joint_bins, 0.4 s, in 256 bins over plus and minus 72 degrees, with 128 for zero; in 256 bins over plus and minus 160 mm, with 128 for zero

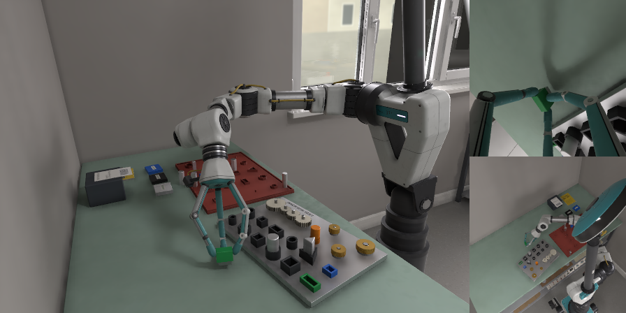R joints 104 24 -95 77 -68 54 29, 671 147 878, 12 60 -79, -93 -21 -30, 23, tips 0 -26 199, 3 2 198, -21 13 199. Torso joints 207. Base. Camera 806 703 1301, -28 -90 -34, -95 31 -5

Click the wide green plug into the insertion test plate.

127 128 128 127 129 128 129 11 128 129 127 126 127 128 130 127 127 128 128 128 128
